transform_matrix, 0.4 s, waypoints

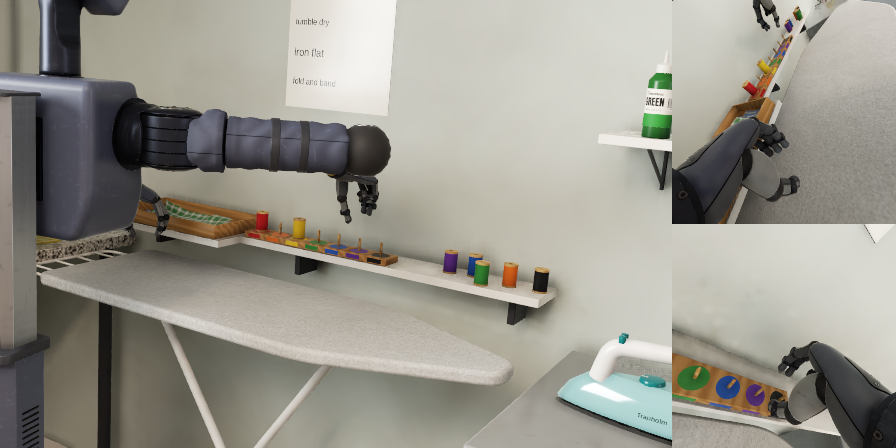R 609 -376 1079, 22 -10 -97, 88 -40 24, 44, tips 15 17 125, 24 76 125, 6 76 125, -10 40 66, -22 39 59. L 508 134 982, 5 -7 -100, -49 87 -9, 45, tips 15 -17 124, 21 -77 125, 4 -76 126, -13 -78 122, -28 -79 109. Base. Camera -1102 -988 1403, 92 35 -19, 37 -93 7
right matrix: 0.415 0.883 0.220 0.609 0.910 -0.402 -0.103 -0.376 -0.002 0.243 -0.970 1.079; gripper: 0.044; thumb: 0.015 0.017 0.125; index: 0.024 0.076 0.125; middle: 0.006 0.076 0.125; ring: -0.010 0.040 0.066; little: -0.022 0.039 0.059
left matrix: -0.872 -0.488 0.047 0.508 -0.490 0.869 -0.073 0.134 -0.005 -0.087 -0.996 0.982; gripper: 0.045; thumb: 0.015 -0.017 0.124; index: 0.021 -0.077 0.125; middle: 0.004 -0.076 0.126; ring: -0.013 -0.078 0.122; little: -0.028 -0.079 0.109
base: 0.000 0.000 0.000

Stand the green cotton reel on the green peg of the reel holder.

right matrix: 0.455 0.858 0.237 0.578 0.891 -0.439 -0.117 -0.527 0.003 0.265 -0.964 1.079; index: 0.023 0.077 0.125; ring: -0.010 0.040 0.065; little: -0.021 0.039 0.060
left matrix: -0.872 -0.488 0.047 0.508 -0.490 0.869 -0.073 0.134 -0.006 -0.087 -0.996 0.982; gripper: 0.044; index: 0.021 -0.076 0.125
